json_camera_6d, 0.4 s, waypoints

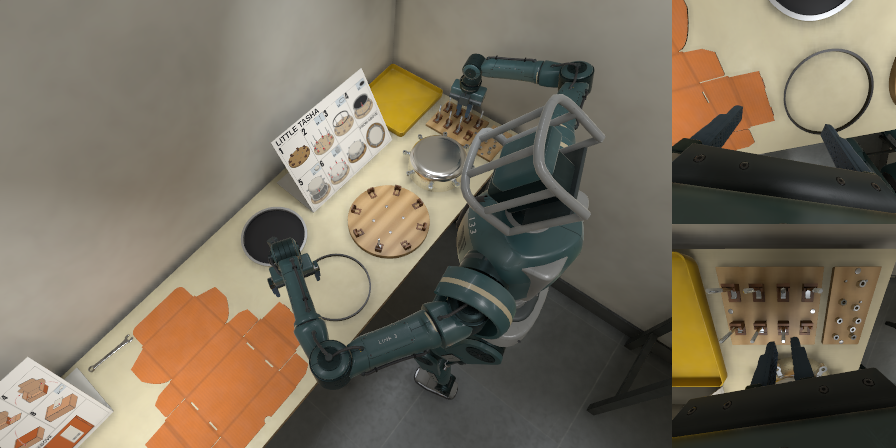R 452 -397 1637, 7 48 87, 88 38 -28, 20. L -109 171 1304, 7 49 87, 92 -36 13, 110. Base. Camera 1381, -6 -48 -88
{"right": {"position": [0.452, -0.397, 1.637], "rotation": [0.466, -0.789, 0.400, 0.882, 0.380, -0.278], "gripper": 0.020}, "left": {"position": [-0.109, 0.171, 1.304], "rotation": [-0.380, -0.794, 0.475, 0.923, -0.362, 0.133], "gripper": 0.110}, "base": [0.000, 0.000, 0.000]}

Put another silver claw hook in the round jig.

{"right": {"position": [0.454, -0.382, 1.663], "rotation": [0.463, -0.791, 0.400, 0.885, 0.383, -0.266], "gripper": 0.020}, "left": {"position": [-0.109, 0.171, 1.304], "rotation": [-0.380, -0.794, 0.475, 0.923, -0.362, 0.133], "gripper": 0.110}, "base": [0.000, 0.000, 0.000]}
